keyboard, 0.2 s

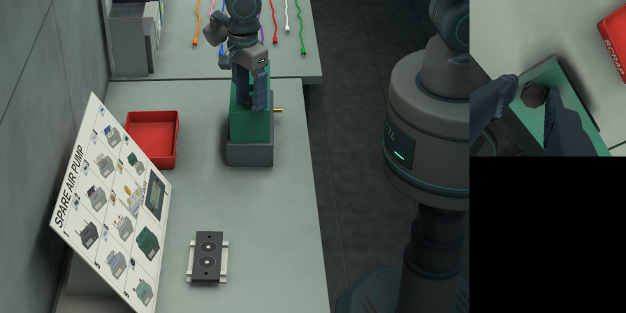R -2 969 1500, 0 100 0, -64 0 77, 41. Camera 1146, -1 60 80, 100 2 0

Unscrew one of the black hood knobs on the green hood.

> d1 s2 x40
